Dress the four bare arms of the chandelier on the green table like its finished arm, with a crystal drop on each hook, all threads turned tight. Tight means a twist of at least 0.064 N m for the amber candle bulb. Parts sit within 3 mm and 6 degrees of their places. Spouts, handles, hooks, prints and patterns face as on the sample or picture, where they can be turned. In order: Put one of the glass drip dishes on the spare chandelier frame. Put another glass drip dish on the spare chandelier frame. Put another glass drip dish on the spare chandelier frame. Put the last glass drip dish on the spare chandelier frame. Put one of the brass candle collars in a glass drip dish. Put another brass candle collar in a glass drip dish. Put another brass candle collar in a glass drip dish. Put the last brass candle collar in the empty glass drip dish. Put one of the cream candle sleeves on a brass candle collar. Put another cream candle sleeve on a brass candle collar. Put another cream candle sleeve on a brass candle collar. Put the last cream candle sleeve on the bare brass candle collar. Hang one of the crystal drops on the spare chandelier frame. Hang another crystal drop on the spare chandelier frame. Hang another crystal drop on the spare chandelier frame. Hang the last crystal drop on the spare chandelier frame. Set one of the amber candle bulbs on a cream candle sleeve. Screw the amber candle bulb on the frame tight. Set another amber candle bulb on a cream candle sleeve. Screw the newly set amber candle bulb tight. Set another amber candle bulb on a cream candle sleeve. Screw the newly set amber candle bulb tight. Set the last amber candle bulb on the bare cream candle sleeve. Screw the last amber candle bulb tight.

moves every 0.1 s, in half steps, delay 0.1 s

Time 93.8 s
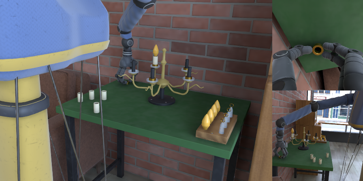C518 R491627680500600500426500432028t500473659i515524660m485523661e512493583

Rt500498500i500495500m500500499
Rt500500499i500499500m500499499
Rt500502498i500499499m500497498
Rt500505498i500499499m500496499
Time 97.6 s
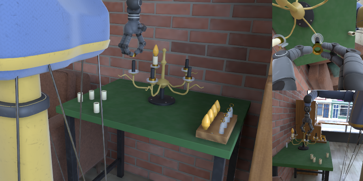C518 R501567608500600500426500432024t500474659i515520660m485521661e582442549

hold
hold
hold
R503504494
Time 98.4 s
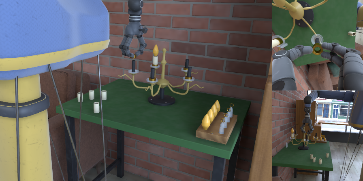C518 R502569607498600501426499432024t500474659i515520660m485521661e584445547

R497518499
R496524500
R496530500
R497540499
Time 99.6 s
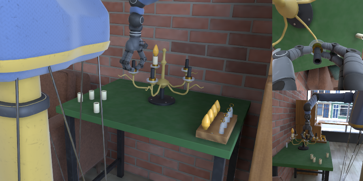C518 R502588607497600502426499432024t500474659i515520660m485521661e584457548

hold
R497496499i500497499m500497499
R497494499t500501500i500499500m500499500
R497484499t500499500i500501500m500501500
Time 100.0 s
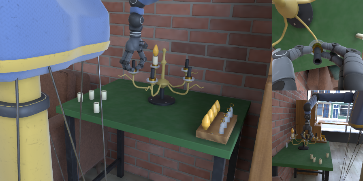C518 R502587607497600502426500432025t500474659i515520660m485521661e584457548

R497470499t500498500i500502500m500502500
R497444499t500496500i500504500m500504500
R497424499t500494500i500508500m500508500
R497418499t500491501i500512500m500512500e504448491
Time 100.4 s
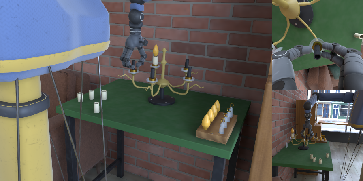C518 R502581607497600502427500432029t500471659i515522660m485523661e584453547

R493428499t500494500m500510499e502450492
R475452500498498501500m500506499
R453480499498496501500i500503500
R429502496499492498500
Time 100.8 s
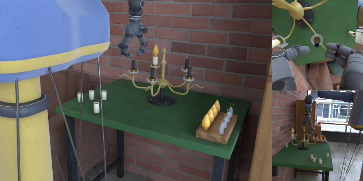C518 R501567607497600502427499432047t500464659i515533660m485534660e584444546

R415522495499490498500
R409544494499490498500
R414560494499490498500e444542555
R423570493499488498500
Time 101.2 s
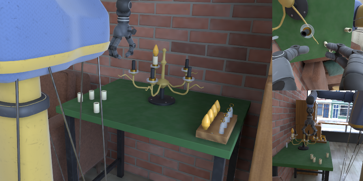C518 R485572606498600501431499427049t500463659i515534660m485535660e574448556

R430578494500488500500
R435586495500490500500
R442584496502490499500
R454584496502488499500
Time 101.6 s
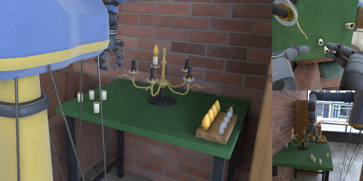C518 R470589605499600500437499422049t500463659i515535660m485535660e561460567

R466580496502488499500e462558519
R482570496499490498500e475544512
R492554498500492500500e487532505
R497536499e497524499
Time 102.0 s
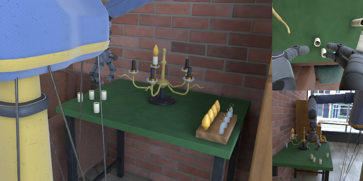C518 R463606605500600500444500417049t500463659i515535660m485535660e553471571

R497520499502498499500e497518499
R499508498
hold
hold
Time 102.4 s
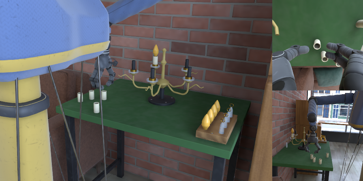C518 R463612605500600500446500416049t500463659i515535660m485535660e551475572

hold
R498510501t500505500i500495500m500495500
R498524501
R497532499i500495500m500495500
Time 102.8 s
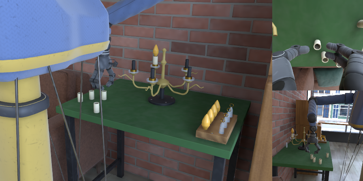C518 R463613605500600500446500416045t500466659i515532660m485533660e551475572

R496530500t500506499i500495500m500495500
R496528500i500495500m500495500
R497524499t500504500i500495500m500495500
R498518501t500503500i500495500m500495500
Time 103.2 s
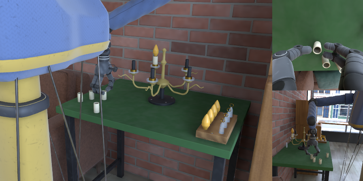C518 R463620605500600500446500416032t500472658i515526660m485527660e550481572

R498512501500498500500i500495500m500495500
Rt500503500i500495500m500495500
R499500498500500500500t500503500i500495500m500495500
Rt500504500i500495500m500495500
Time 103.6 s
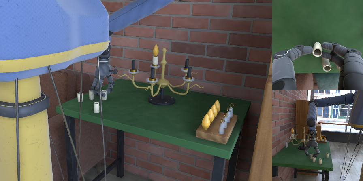C518 R463623605500600500447500415024t500475659i515521660m485521660e550483571

Rt500504500i500495500m500495500
Rt500499500i500495500m500499500
Rt500500499i500499500
Rt500502498i500499499m500498499
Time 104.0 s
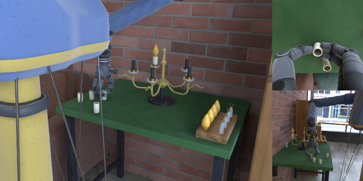C518 R463622605500600500446500416019t500476659i515516661m485518660e550483571

Rt500505497i500499498m500497498
Rt500504499
Rt500504499i500497499m500496499
R497496499
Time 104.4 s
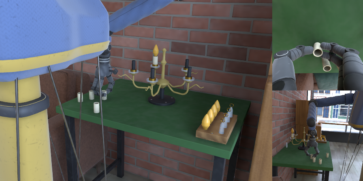C518 R463622605500600500446500416017t500477658i515517660m485518660e550483571

R497486499
R497470499
R497444499e508460502
R498420501e513440502
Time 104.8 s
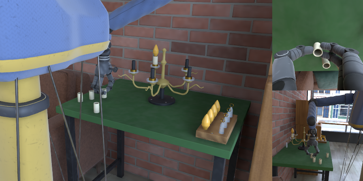C518 R463618605500600500446500416017t500477658i515516660m485517660e550481571

R501400502
R505392504t500504499m500496498
R517390509i500496498
R529394516m500495498
